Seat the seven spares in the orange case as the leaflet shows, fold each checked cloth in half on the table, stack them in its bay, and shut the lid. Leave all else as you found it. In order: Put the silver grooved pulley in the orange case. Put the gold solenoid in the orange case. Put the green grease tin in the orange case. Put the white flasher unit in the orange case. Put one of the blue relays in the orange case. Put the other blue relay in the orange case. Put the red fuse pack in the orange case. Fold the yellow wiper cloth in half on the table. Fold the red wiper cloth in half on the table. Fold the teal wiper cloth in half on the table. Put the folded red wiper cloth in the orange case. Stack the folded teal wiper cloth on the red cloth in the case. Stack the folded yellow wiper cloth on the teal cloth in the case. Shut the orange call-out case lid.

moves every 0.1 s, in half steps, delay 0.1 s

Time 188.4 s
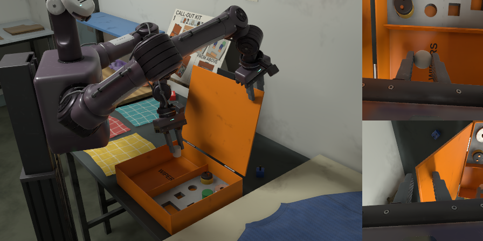C527 R552631548517593534425534444032e481572476 L486689561521593469418499443029e457606655

L531520428496496495500
L533524434497496497500
L526520451
L517514469
L508506485
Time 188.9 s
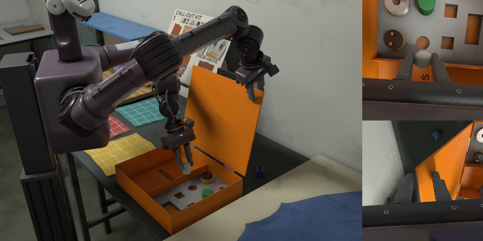C527 R552631548517593534425534444032e481572476 L494694544524592468420500440029e469611638

hold
hold
hold
L501508497499500498500
L506518494
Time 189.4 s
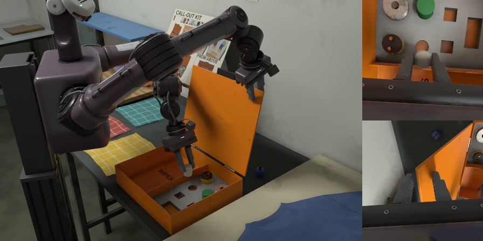C527 R552631548517593534425534444032e481572475 L495695542524591468420500440029e470611636

L509526489
L508530487
L508532487
L507530489
L504518494
